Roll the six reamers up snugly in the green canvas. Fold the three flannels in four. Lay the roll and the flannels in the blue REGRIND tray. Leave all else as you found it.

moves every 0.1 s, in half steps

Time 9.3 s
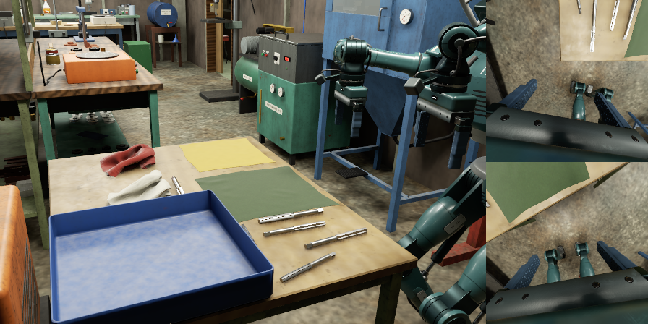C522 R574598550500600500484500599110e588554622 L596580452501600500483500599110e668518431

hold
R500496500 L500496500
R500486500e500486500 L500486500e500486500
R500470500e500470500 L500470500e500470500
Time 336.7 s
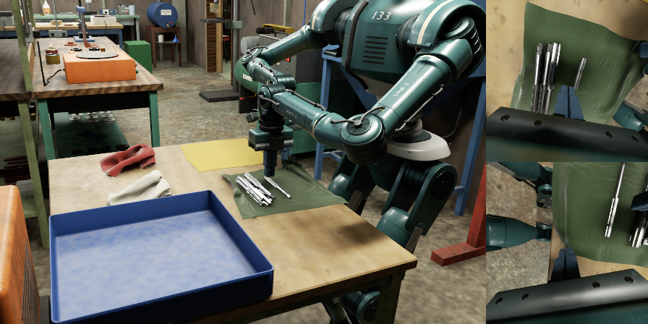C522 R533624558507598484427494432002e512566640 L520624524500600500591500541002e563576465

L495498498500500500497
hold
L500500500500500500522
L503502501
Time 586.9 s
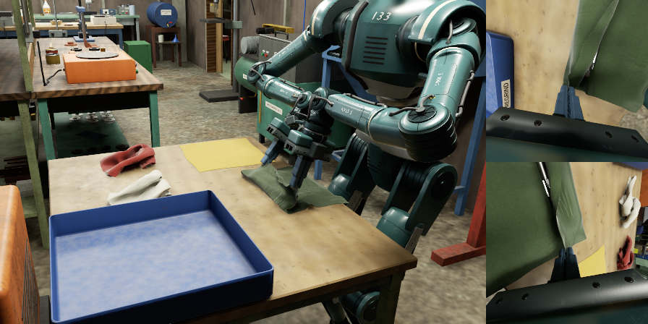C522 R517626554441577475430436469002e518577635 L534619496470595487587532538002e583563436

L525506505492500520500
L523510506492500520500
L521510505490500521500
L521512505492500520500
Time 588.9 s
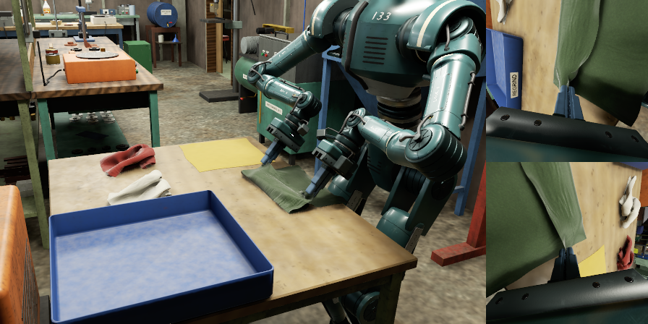C522 R517626554441577475430436469002e518577635 L545626498443579476572562531002e589574439

R504506503 L503508501502500499500
R504508503501500497500 L503512501503500496500
R505508502 L504514500e497496499
R504508500501502497500 L505512502501500497500e496498502
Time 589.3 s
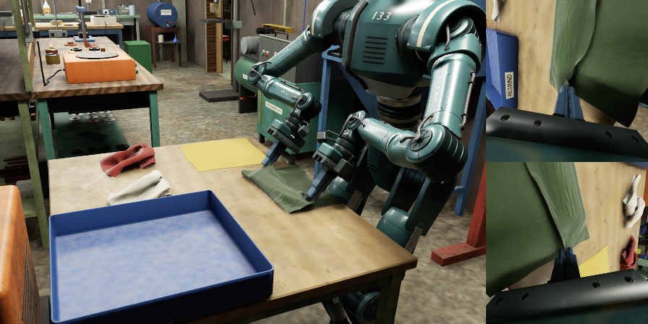C522 R518628554442578475428437469002e518578635 L546628498445580477573560532002e590574439

R505508502501502497500 L504510503
hold
L500504500
hold
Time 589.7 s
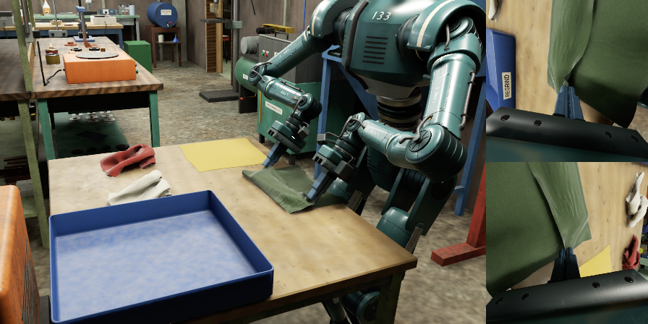C522 R518629554443579476428438470002e518578635 L546629499445581477574559532002e590574439

hold
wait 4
R500502500500500500512 L500500500502500499512
hold
R500500500
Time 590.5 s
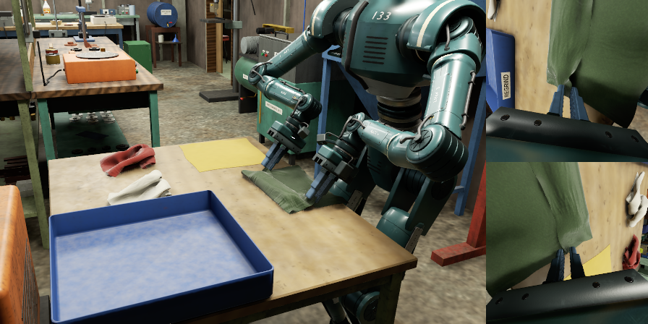C522 R518629554443579476428438470012e518578635 L546629499446581477574559532013e590574439

hold
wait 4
R500500500502498499500 L500498500499500498500
L503498501
R501496502 L503496501
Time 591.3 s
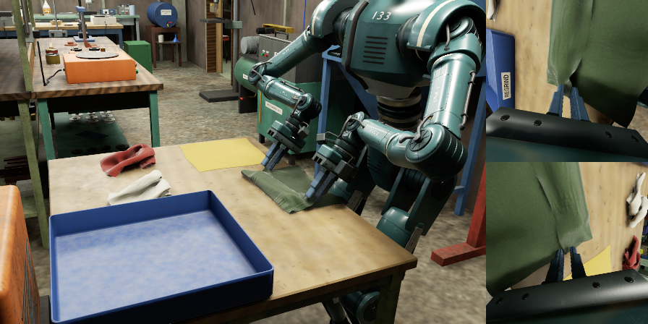C522 R518629554444579476428439469014e518578635 L546629499446581477574558532014e590574439

R504492504 L507492501
R507488505 L509488500
R510486506501500497500 L512486501501500497500
R513484507502500495500 L510484502502502495500
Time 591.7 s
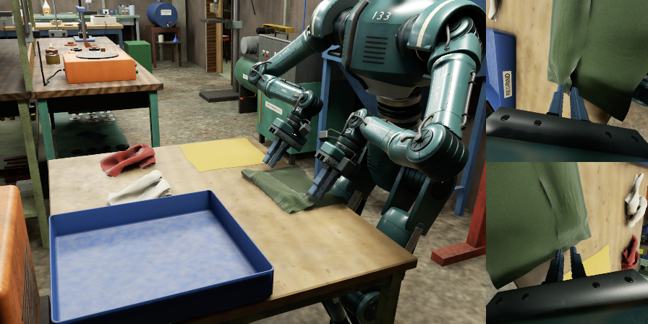C522 R519627555444579476427439469014e518577636 L548627499447581477575558532014e590574439

R513482507505500488500 L509482500504500489500
R513482507509500482500 L508482498507500483500
R511482508511500477500 L507482496509500478500
R512482510511500472500 L506482495510500475500
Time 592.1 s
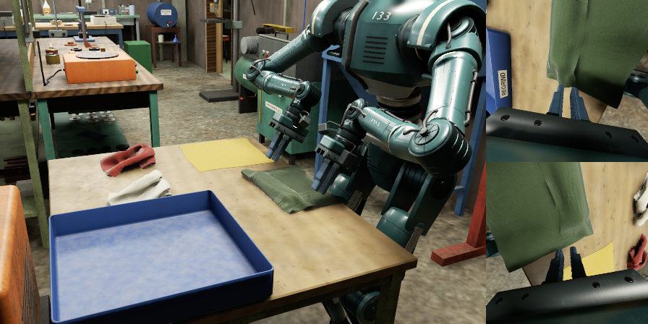C522 R522623557454587480420450465014e516575636 L550623499457588481581547535014e590570436

R512482510512500471500 L505482497512500474500
R513484509512500474500 L505482497510500475500
R510484506509500478500 L505486497507500479500
R507488505507500483500 L504488498506500486500
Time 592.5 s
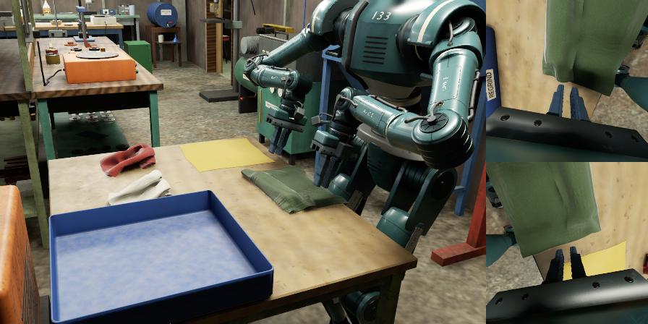C522 R525619559472595488413469462014e514572635 L551619498473595488588530537014e589565434

R504494503504500489500 L503494501504500491500
R503498501502500495500 L502496499
hold
hold
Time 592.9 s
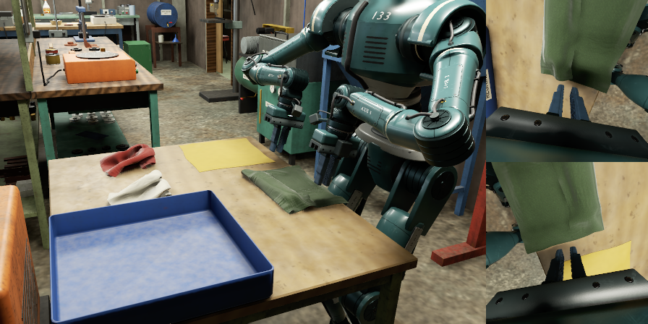C522 R525618559477597490411474462014e513571635 L551618498477597490589525538014e589564433

hold
R500500500500502500516 L500502500502498499516
R501500502499504498500 L503502501
R504502504497510495500 L506500499506492499500
R505502506493516490500e504492516 L508500498511484499500
